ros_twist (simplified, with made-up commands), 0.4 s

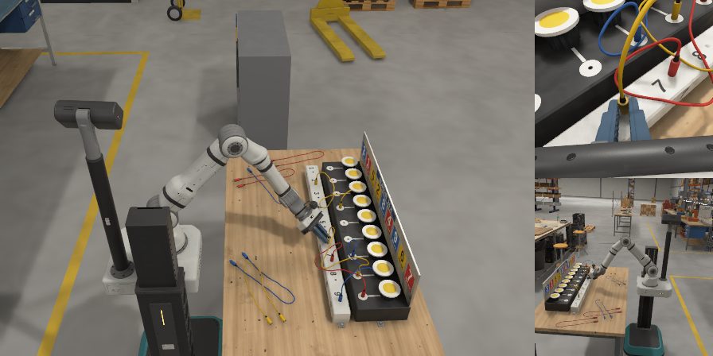R 51 -635 77, -46 -66 -59, -82 57 0, 12. Base. Camera -1344 -327 1480, 79 -4 -62, -4 -100 1

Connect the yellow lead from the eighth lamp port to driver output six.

twist: {linear: {x: 0.002, y: -0.001, z: 0.002}, angular: {x: 0.00, y: 0.00, z: 0.00}}
gripper: {position: 0.000}
cmd_vel: {linear: {x: 0.000, y: 0.000}, angular: {z: 0.000}}
